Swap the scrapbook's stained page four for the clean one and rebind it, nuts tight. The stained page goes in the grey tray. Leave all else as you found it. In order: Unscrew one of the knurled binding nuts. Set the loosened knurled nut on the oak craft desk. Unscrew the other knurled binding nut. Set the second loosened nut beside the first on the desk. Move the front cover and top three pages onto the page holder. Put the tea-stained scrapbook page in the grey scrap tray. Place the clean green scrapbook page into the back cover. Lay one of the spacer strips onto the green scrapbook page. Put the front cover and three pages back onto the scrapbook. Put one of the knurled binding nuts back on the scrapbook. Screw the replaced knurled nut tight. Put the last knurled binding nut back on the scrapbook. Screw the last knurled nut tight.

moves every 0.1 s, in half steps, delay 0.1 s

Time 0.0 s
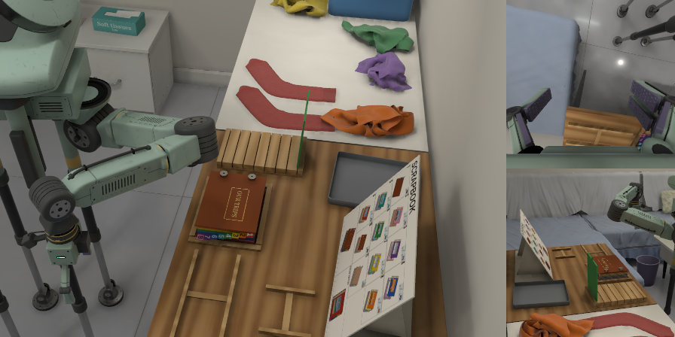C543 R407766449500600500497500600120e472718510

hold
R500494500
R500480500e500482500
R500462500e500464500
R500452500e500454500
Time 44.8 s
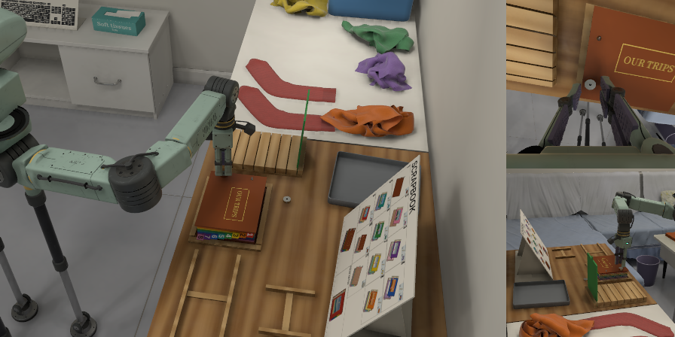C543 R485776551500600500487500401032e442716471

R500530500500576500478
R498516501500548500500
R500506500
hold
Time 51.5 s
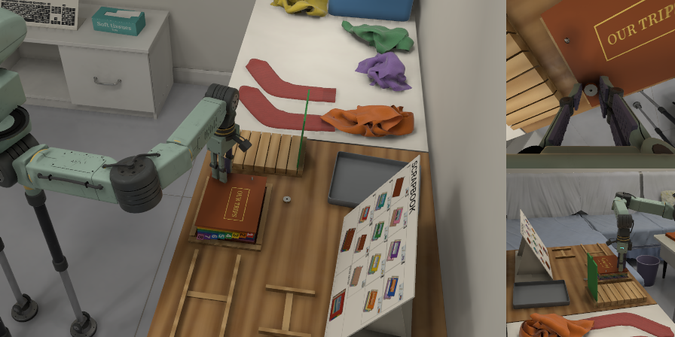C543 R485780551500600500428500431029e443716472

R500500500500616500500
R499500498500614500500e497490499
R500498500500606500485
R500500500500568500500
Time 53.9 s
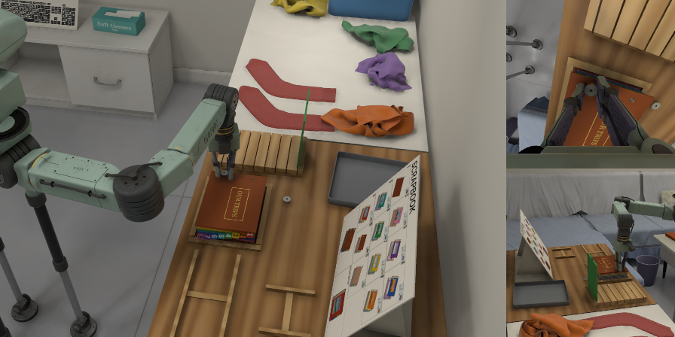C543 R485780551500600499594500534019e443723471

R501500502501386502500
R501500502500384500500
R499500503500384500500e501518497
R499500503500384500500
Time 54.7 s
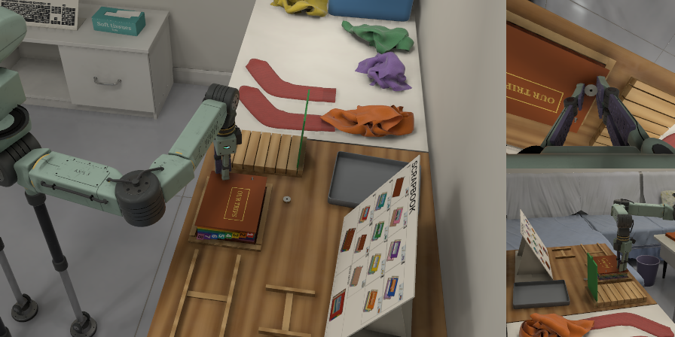C543 R485780551500600500456500590019e444727471

R498502501500394500500
R498502501500432500500
R498502501500472500500
hold
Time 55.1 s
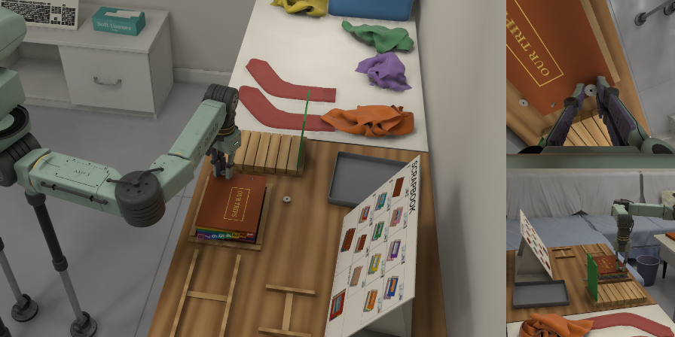C543 R485780551501600500418500558019e444727471

hold
R498500501501502502510
R498500501501510502500
R498500501500548500500
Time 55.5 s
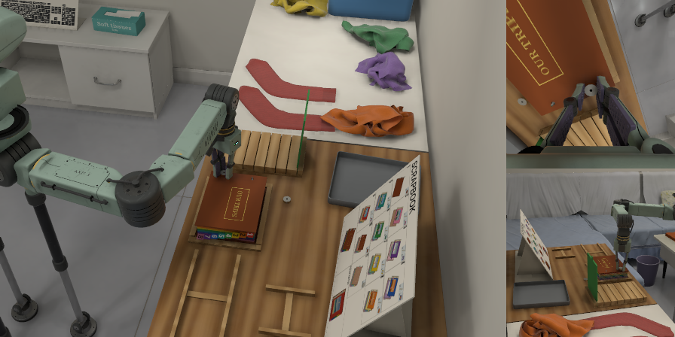C543 R485780551500600500420500559024e444727471

R500500500498590501500
R500500500500610500500e500502500
R500500500500616500500
R499500498500616500500
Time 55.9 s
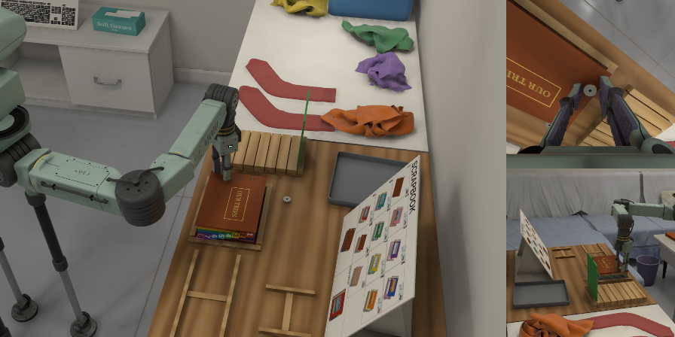C543 R485780551500600500479500598029e444727471

R500498500500614500500
R500500500500614500500
R500500500500616500500
R500500500500616500500
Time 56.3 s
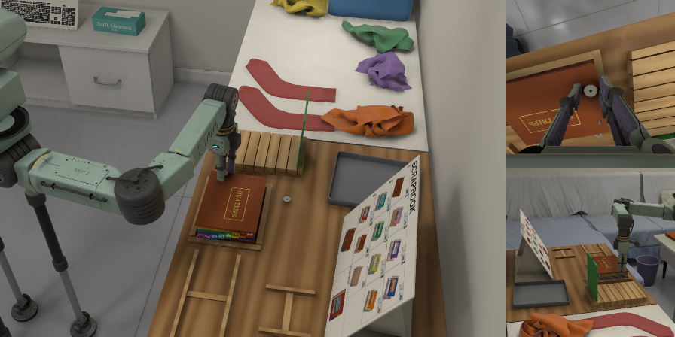C543 R485780551500600500558500581029e444725471

R500500500500614500500
R500500500500612500500e499500498
R500500500500614500500
R500500500500616500500
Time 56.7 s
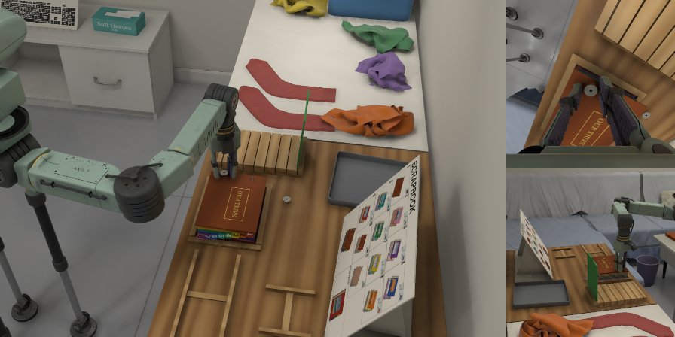C543 R485780551500600500599500513029e444724471

R500500500500616500500
R500500500500614500500
R500500500500614500500
R500500500500616500500
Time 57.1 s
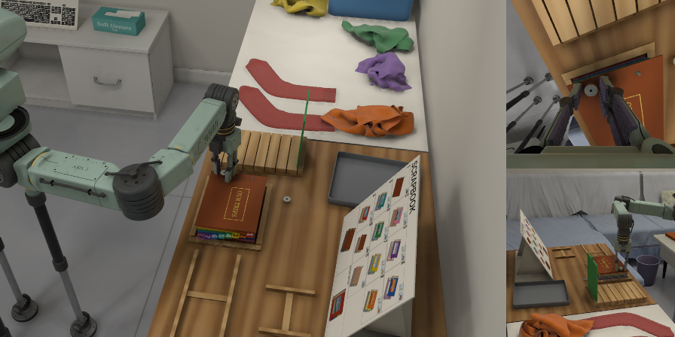C543 R485780551500600500575500434029e443721471

R500500500500614500500
R500500500500616500500
R500500500500614500500e497490499
R500498500500614500500
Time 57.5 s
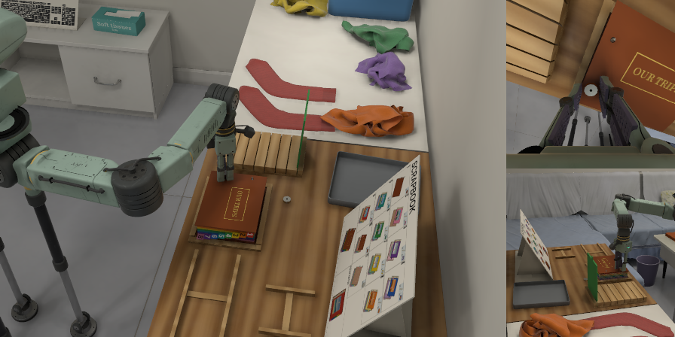C543 R485780551500600500503500400029e443719471

R500500500500614500500
R500500500500614500500e500492500
R502500499500614500500
R502500499500614500500
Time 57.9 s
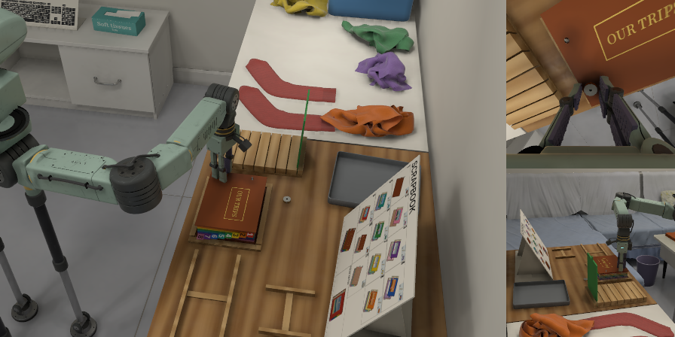C543 R485780551500600500428500431029e443717471

R500500500500616500500
R500498500500616500500
R499500498500604500485
R500500500500566500500
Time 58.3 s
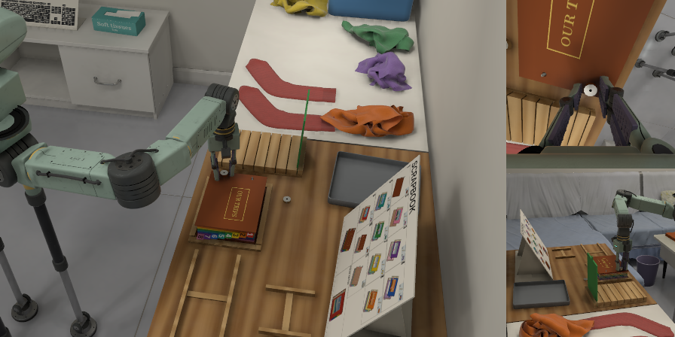C543 R485780551500600500400500506029e442712472

R500500500500516500500
R500500500500456500500
R498500501500410500500
R498500501498388501500
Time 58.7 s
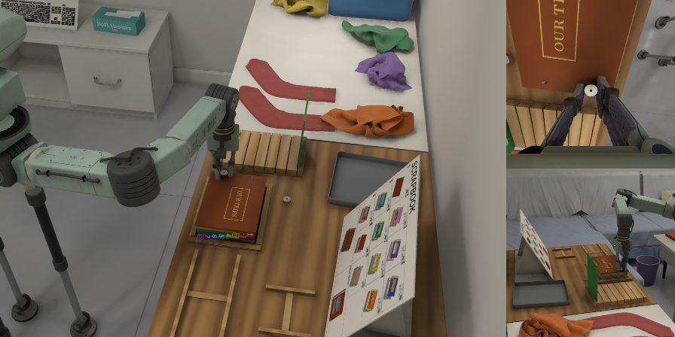C543 R485780551500600500401500484019e442713472

R500500500500386500500e504524498
R500500500500386500500
R500500500500386500500
R500500500500384500500
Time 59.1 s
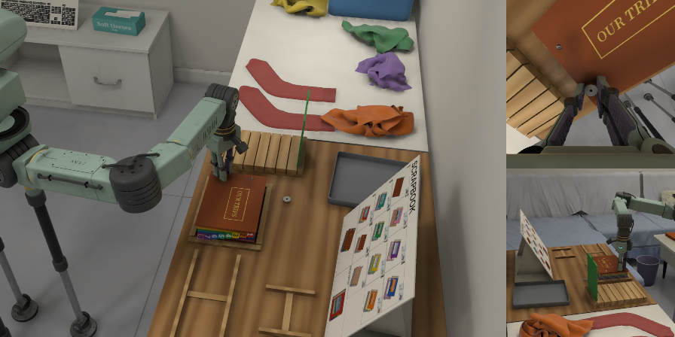C543 R485780551500600500445500416019e443717472

R499500498500384500500
R499500498500386500500
R500500500500386500500
R500500500500388500500
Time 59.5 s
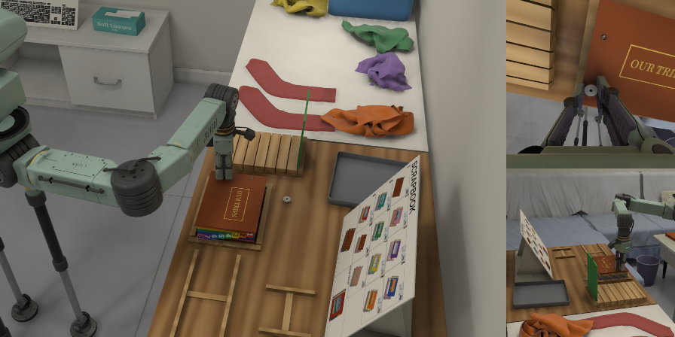C543 R485780551500600500525500403019e443720471

R500500500500384500500
R500500500500384500500
R500502500500386500500
R502502499500386500500
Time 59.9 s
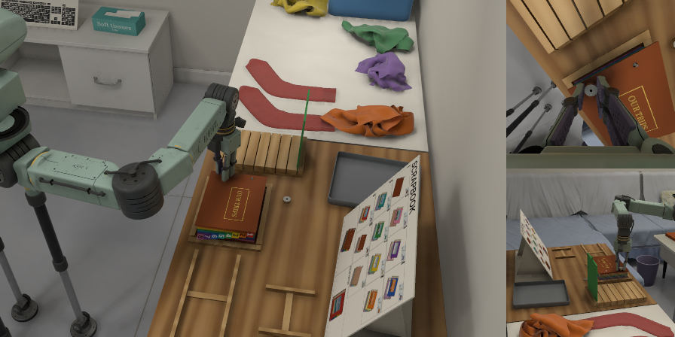C543 R485780551500600500589500454019e443722471

R502502499500386500500e501518497
R502502499500386500500
R500502500500384500500
R500502500500386500500
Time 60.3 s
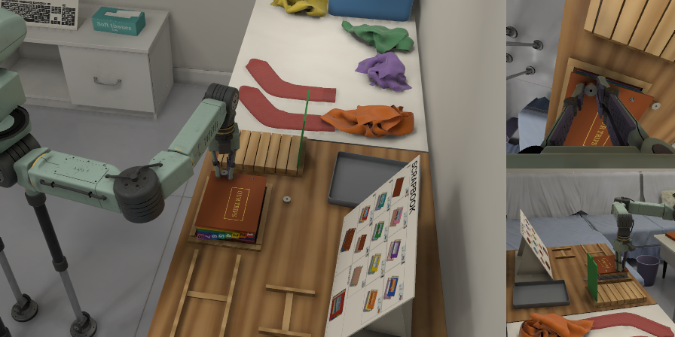C543 R485780551500600500594500534019e444724471

R500502500500384500500
R500502500500384500500
R501502502500386500500
R501502502500384500500
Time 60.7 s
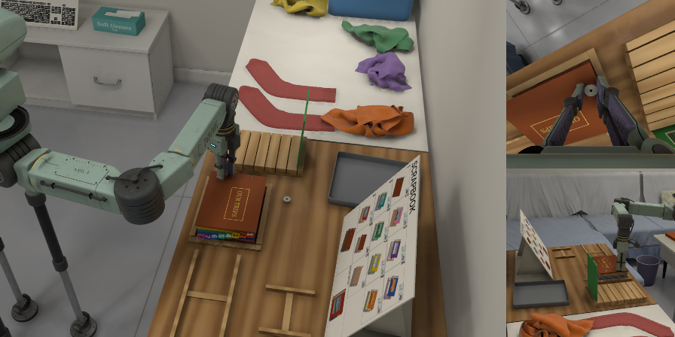C543 R485780551500600500537500593019e444725471

R501502502500386500500
R500502500500388500500
R500502500500386500500e500512500
R500502500500386500500
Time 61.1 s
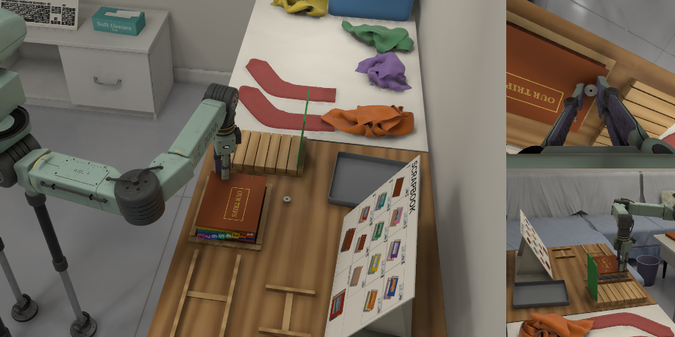C543 R485780551500600500456500590019e444727471

R498502501500394500500
R498502501500434500500
R498502501500474500500
hold
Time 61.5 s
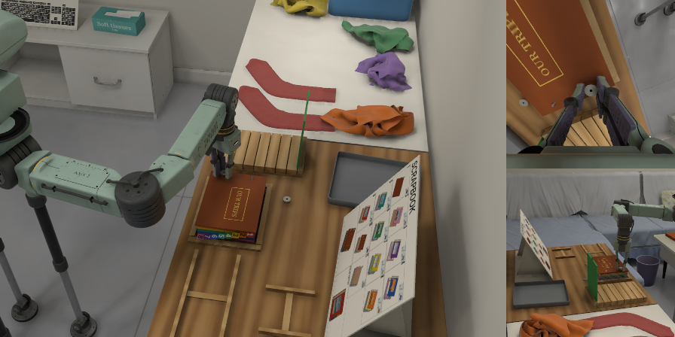C543 R485780551501600500418500557019e444728471

hold
R498502501501502502510
R498500501501510502500
R498500501500548500500
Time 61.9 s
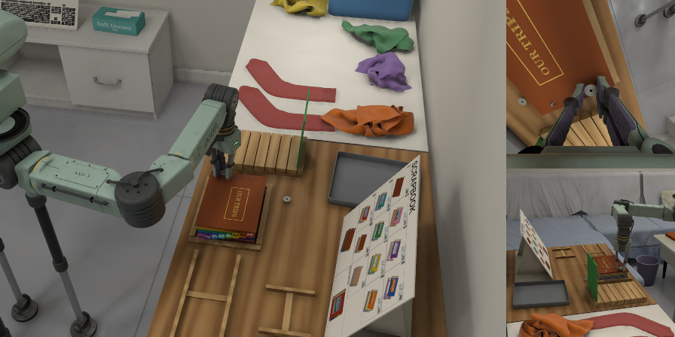C543 R485780551500600500419500559024e444728471

R500498500498590501500
R502500499500612500500
R502500499500616500500
R500500500500616500500
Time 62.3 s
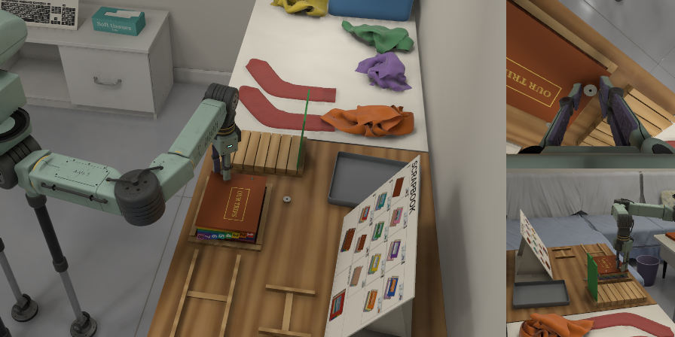C543 R485780551500600500478500598029e443726471

R500500500500616500500
R500500500500614500500e500498500
R500500500500616500500
R500500500500614500500
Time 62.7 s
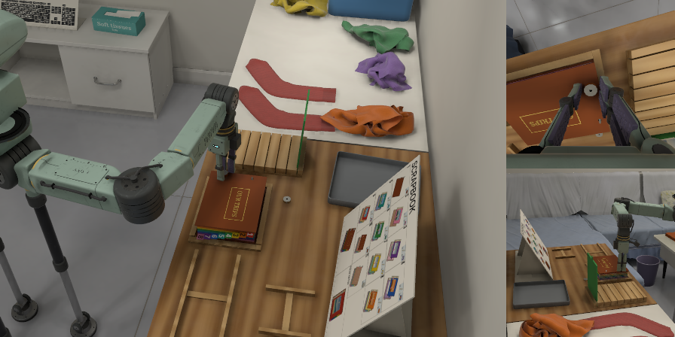C543 R485780551500600500558500581029e443725471

R500500500500614500500
R500500500500614500500
R500500500500614500500
R500500500500614500500
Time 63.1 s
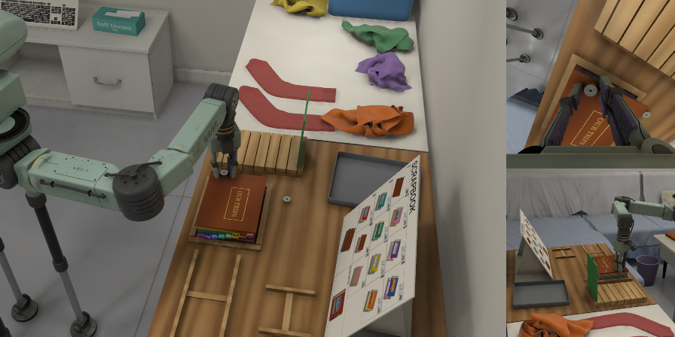C543 R485780551500600500599500512029e443722471

R500500500500616500500
R500500500500614500500
R500500500502616499500
R500500500502616499500e497490499
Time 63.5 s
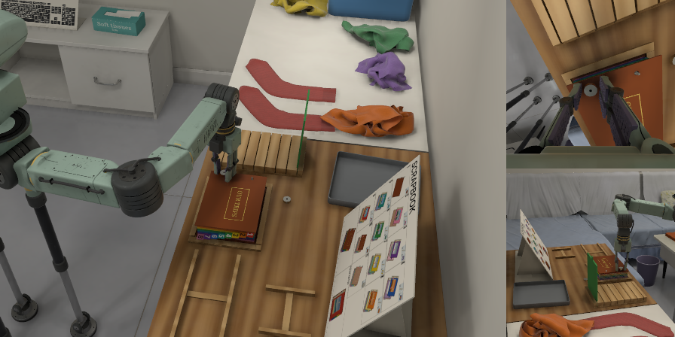C543 R485780551500600500576500435029e443719471

R500500500500614500500
R500500500500612500500
R500498500500614500500
R499500498500614500500
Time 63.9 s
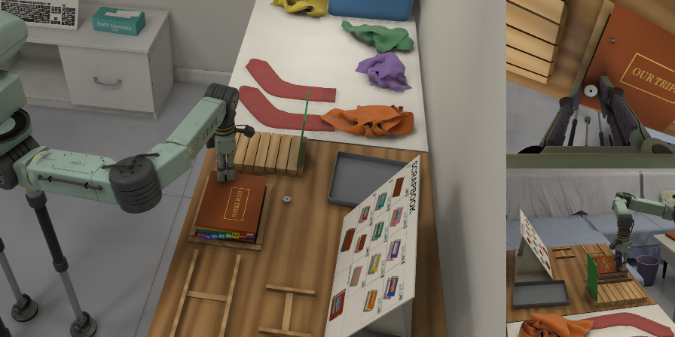C543 R485780551500600500502500400029e442716472

R500500500500614500500e498488501
R500500500500612500500
R500500500500614500500
R500500500500614500500
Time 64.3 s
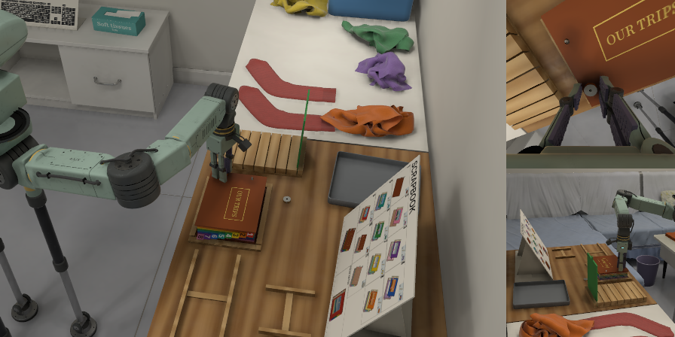C543 R485780551500600500427500432029e442713472

R500500500500612500500
R500500500500614500500
R501498502500606500485
R500500500500568500500
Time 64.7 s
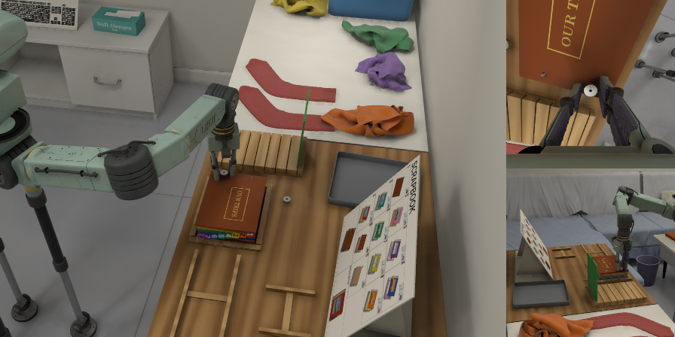C543 R485780551500600500400500505029e441708473

R500500500500516500500
R500500500500456500500
R500500500500410500500
R500500500500388500500e505528493
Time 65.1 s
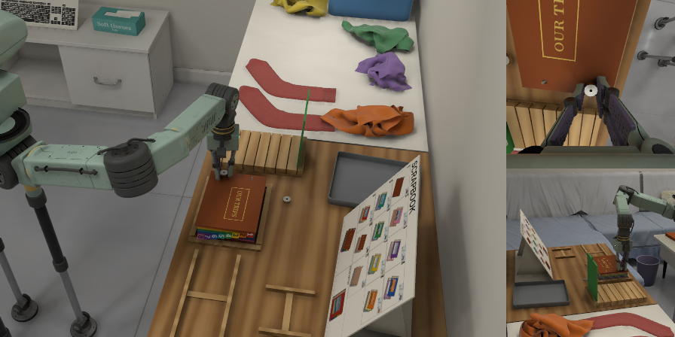C543 R485780551500600500401500483019e441709473

R500500500500388500500
R500500500501384502500
R500500500500386500500
R500500500500386500500
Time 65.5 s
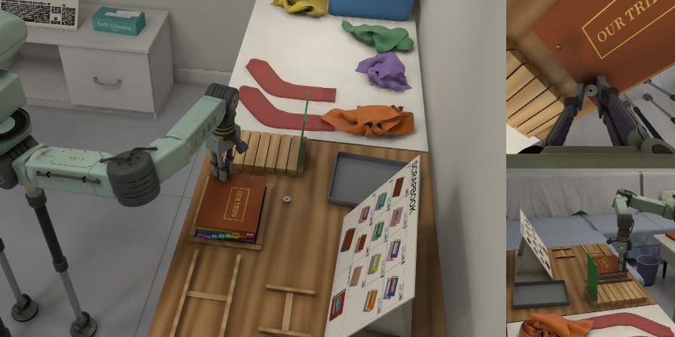C543 R485780551500600500446500416019e442714472

R500500500500386500500
R500500500500386500500
R500500500500384500500
R500500500500384500500
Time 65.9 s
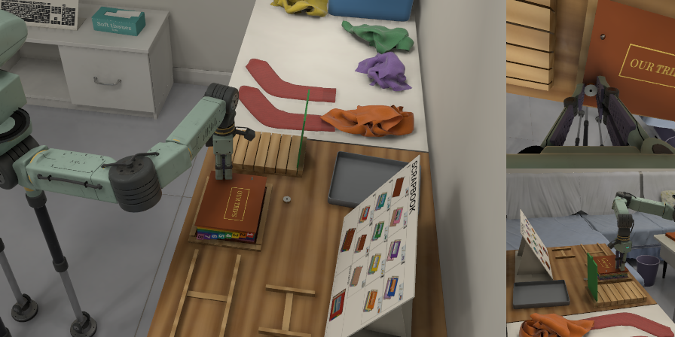C543 R485780551500600500525500403019e442717472

R500500500500384500500
R502500499500384500500
R502500499500384500500
R500500500500384500500
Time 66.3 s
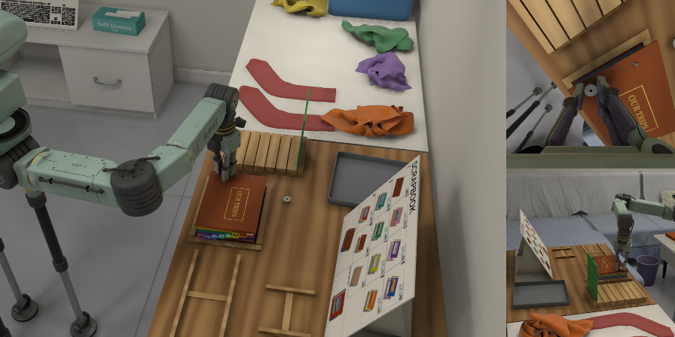C543 R485780551500600500589500454019e443720471

R500500500500386500500e502518499
R500500500500384500500
R500500500500386500500
R500500500500384500500
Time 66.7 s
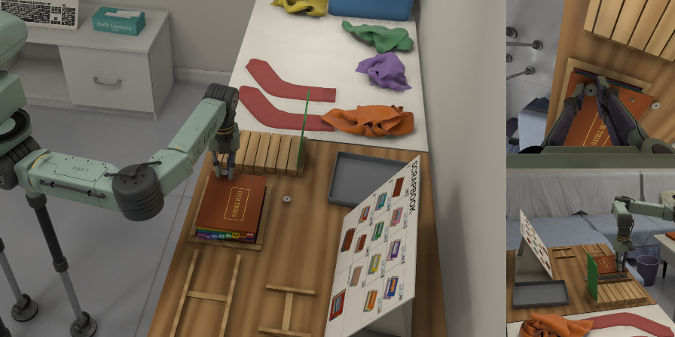C543 R485780551500600500594500534019e443723471

R500500500500386500500
R500500500500384500500
R500500500500386500500
R500500500500386500500
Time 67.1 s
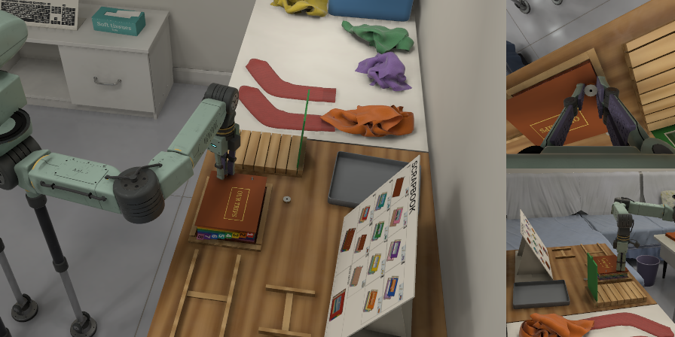C543 R485780551500600500537500593019e443725471

R500500500500386500500
R500500500500388500500
R500500500500384500500
R498500501500386500500
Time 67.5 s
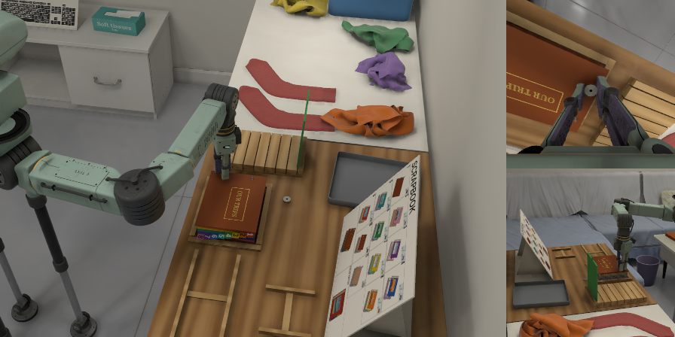C543 R485780551500600500456500590019e443726471

R498500501500394500500
R498500501500432500500
hold
hold
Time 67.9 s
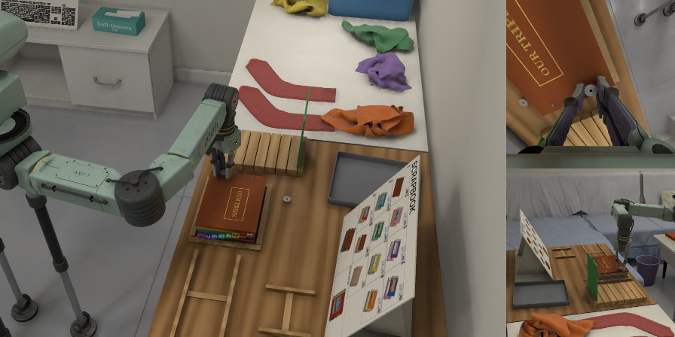C543 R485780551500600500418500557019e444727471

hold
R500500500500502500510
R500500500500510500500
R500500500500544500500
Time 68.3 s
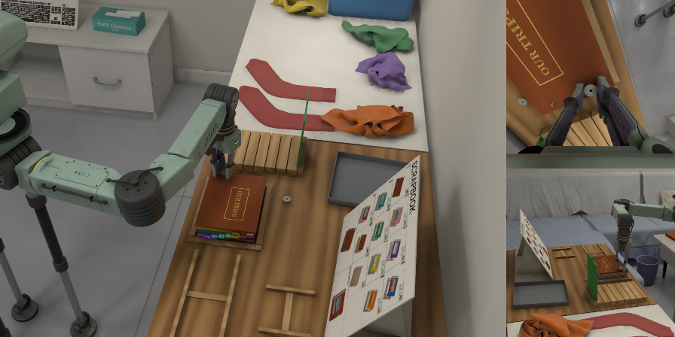C543 R485780551500600500420500560026e444727471

R500500500500580500500e501500502
R500500500500600500500
R500500500500604500500
R500500500500604500500
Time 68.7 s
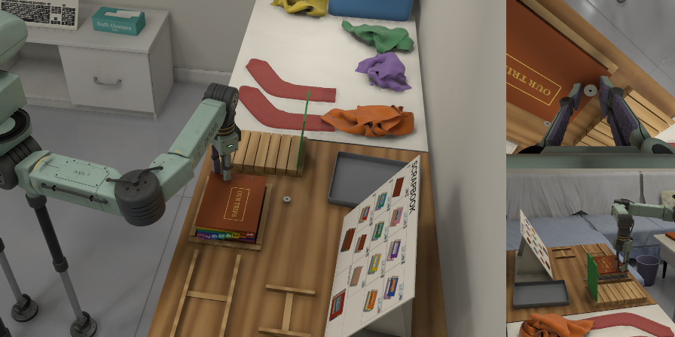C543 R485780551500600500472500596029e444726471

R500500500500606500500
R500500500500604500500
R500498500500604500500e499498498
R500498500500606500500
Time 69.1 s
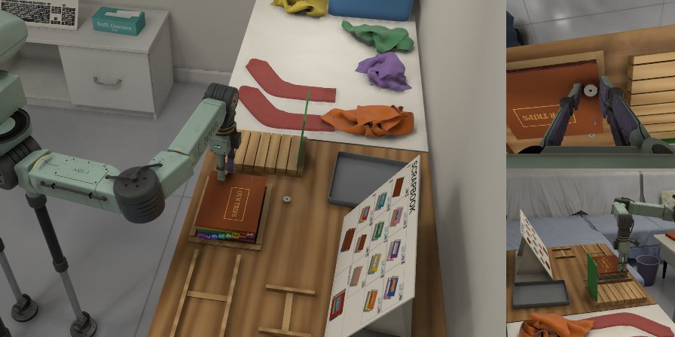C543 R485780551500600499547500588029e443724471

R500500500502604499500
R500502500502604499500
R500500500500604500500
R500500500500604500500
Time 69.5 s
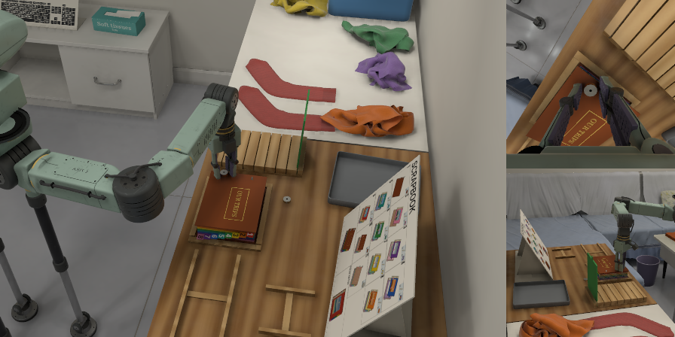C543 R485780551500600500595500532029e443723471

R500500500500604500500
R500500500501604502500
R500500500500604500500
R500500500500604500500
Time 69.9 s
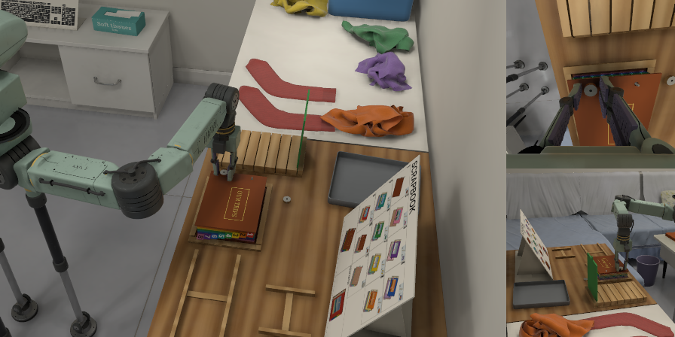C543 R485780551500600500591500458029e443720472

R500500500500606500500e499496498
R500500500500604500500
R500500500500598500485
R500500500500562500500
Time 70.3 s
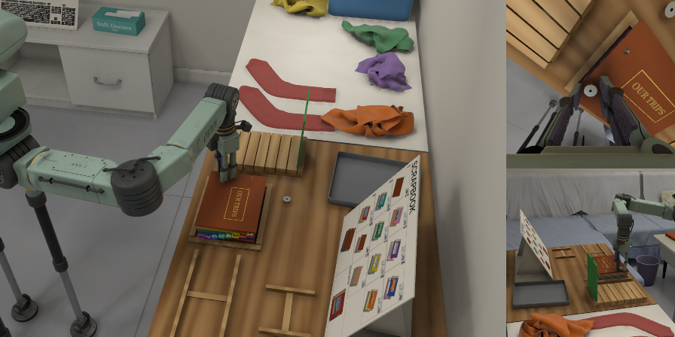C543 R485780551500600500537500407029e443718472

R500498500500514500500
R500500500500460500500
R500500500500418500500
R500500500500398500500
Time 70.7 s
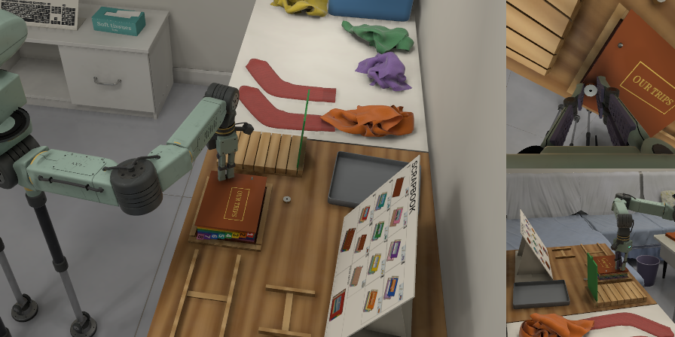C543 R485780551500600500555500417019e443719472

R500500500500396500500
R500500500500394500500
R500500500500394500500
R500500500500394500500
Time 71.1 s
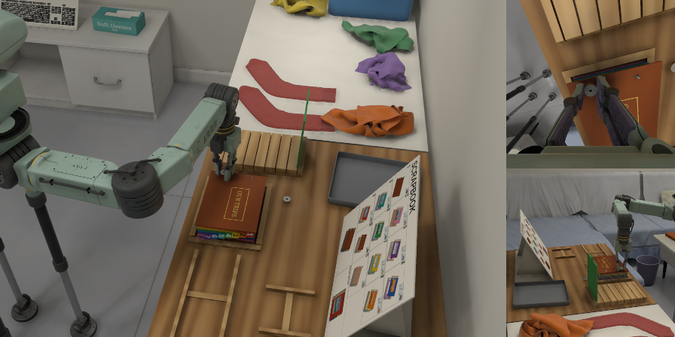C543 R485780551500600500598500478019e443721471

R500500500500396500500
R500500500500396500500
R500500500500394500500
R500500500500394500500
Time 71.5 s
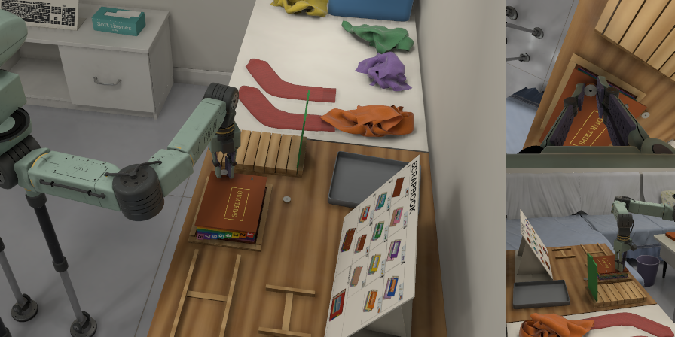C543 R485780551500600500586500551019e443723471

R500500500500394500500
R500500500500396500500e501518497
R500500500500396500500
R500500500500394500500
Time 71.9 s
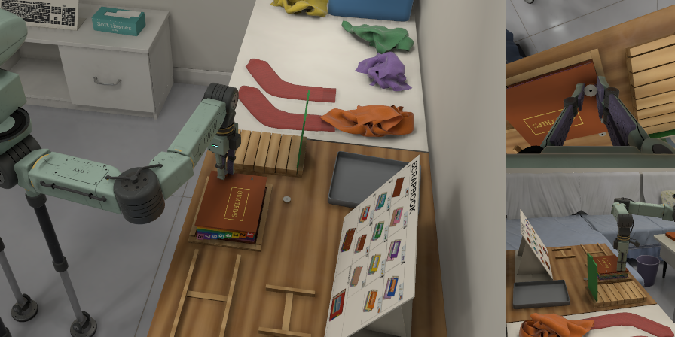C543 R485780551500600500527500596019e444726471

R500500500500396500500
R500500500500398500500
R500500500500394500500
R500500500500394500500
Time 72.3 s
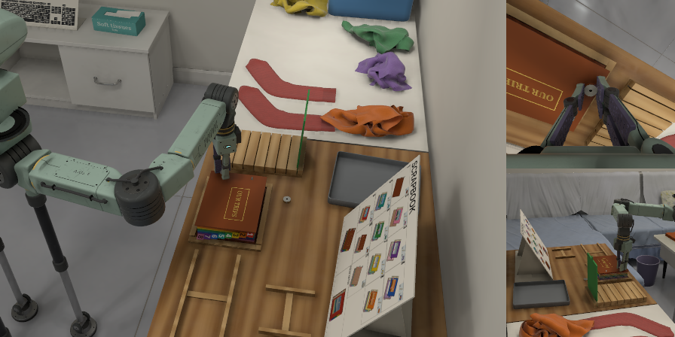C543 R485780551500600500453500588019e444727471

R500500500500402500500
R500494500500440500500
R500488500500476500500
R500484500
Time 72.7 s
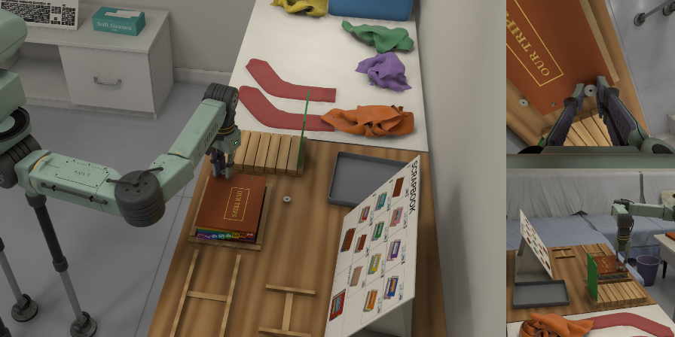C543 R485779551500600500418500557019e444727471

R500486500
hold
hold
R500500500
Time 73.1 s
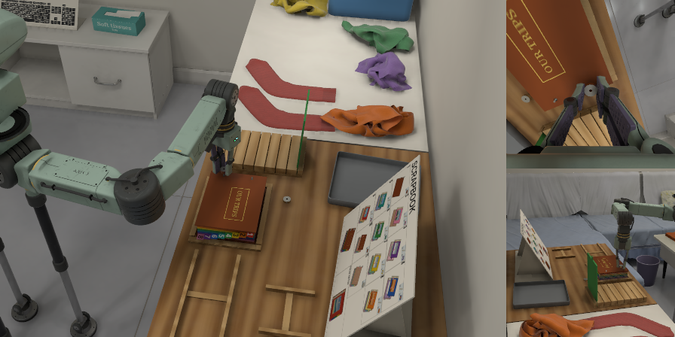C543 R485777551500600500418500558019e444726471

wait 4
R521500489500516500500
R543500475500534500500
R566500462500550500500
R578498456500560500500
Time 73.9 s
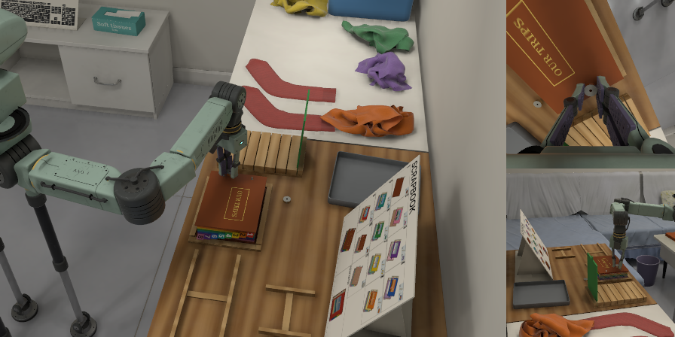C543 R493777547500600500432500573019e444725471

R586498449500566500500e508502514
R588498448499566498500
R588500448499566498500
R590502447499568498500
